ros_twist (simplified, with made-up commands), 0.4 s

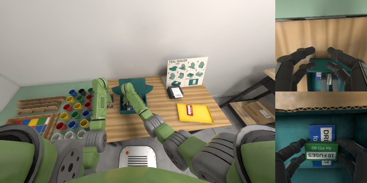R 503 73 33, 0 0 -100, -6 100 0, 64, tips 19 -39 146, 18 40 147, -18 40 146, -18 -41 146. L 464 229 125, 0 0 -100, 100 6 0, 24, tips 19 20 147, 18 -20 146, -18 -20 147, -18 21 147. Base. Head 0 54. Camera 106 1 807, 58 0 -81, 0 -100 0

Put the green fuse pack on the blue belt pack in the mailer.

right_twist: {linear: {x: 0.000, y: 0.000, z: -0.001}, angular: {x: 0.00, y: 0.00, z: 0.00}}
right_gripper: {position: 0.070}
right_thumb: {thumb_x: 0.000, thumb_y: -0.015, thumb_z: 0.001}
right_index: {index_x: 0.000, index_y: 0.018, index_z: 0.000}
right_middle: {middle_x: 0.000, middle_y: 0.020, middle_z: 0.000}
right_ring: {ring_x: 0.000, ring_y: -0.020, ring_z: 0.001}
left_twist: {linear: {x: 0.000, y: 0.000, z: 0.000}, angular: {x: 0.00, y: 0.00, z: 0.00}}
left_gripper: {position: 0.025}
left_thumb: {thumb_x: 0.000, thumb_y: 0.000, thumb_z: 0.000}
left_index: {index_x: 0.000, index_y: 0.000, index_z: 0.000}
left_middle: {middle_x: 0.000, middle_y: 0.000, middle_z: 0.000}
left_ring: {ring_x: 0.000, ring_y: 0.000, ring_z: 0.000}
cmd_vel: {linear: {x: 0.000, y: 0.000}, angular: {z: 0.000}}
head: {pan: 0.00, tilt: 0.00}
